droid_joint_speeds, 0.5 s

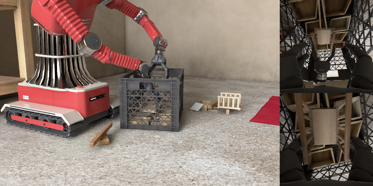R joints 62 -15 -71 47 31 -57 50, 481 210 121, 1 30 -96, 99 14 6, 112, tips 19 -66 147, 18 62 147, -18 62 147, -18 -62 147. L joints 55 74 -63 107 -98 42 31, 471 346 252, 9 -38 -92, 99 16 3, 103, tips 18 60 147, 18 -59 147, -18 -59 146, -18 59 147. Torso joints 7. Camera 1240 -1190 511, -49 85 -20, 86 50 -1

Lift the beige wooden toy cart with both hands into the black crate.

[-0.01, 0.03, 0.00, 0.09, -0.01, -0.05, 0.03, 0.00, 0.000, -0.018, -0.003, 0.000, 0.025, -0.002, 0.000, 0.034, -0.003, 0.000, -0.032, -0.004, 0.43, -0.13, 0.15, 0.17, -0.19, 0.75, 0.58, 0.41, 0.000, -0.021, 0.000, 0.000, 0.027, 0.000, 0.000, 0.024, 0.000, 0.000, -0.028, 0.000, 0.001]
